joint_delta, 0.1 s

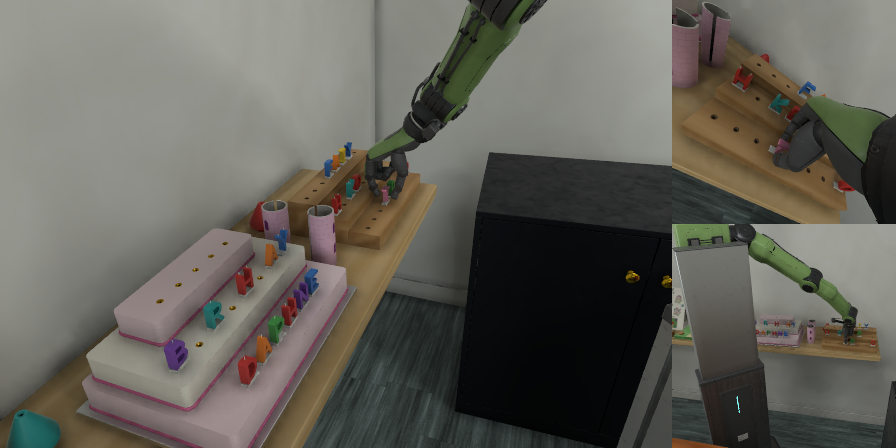R joints -39 50 25 33 80, 8 -694 55, 0 -1 -100, 75 -66 0, 11, tips 15 29 125, 15 65 126, 6 44 74, -10 40 66. Torso joints 891. Base. Camera 353 143 478, -24 -84 -48, -95 29 -4

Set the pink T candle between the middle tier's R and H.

R501500499502500495t500505500i501494500m500500500r501500500 B500500500
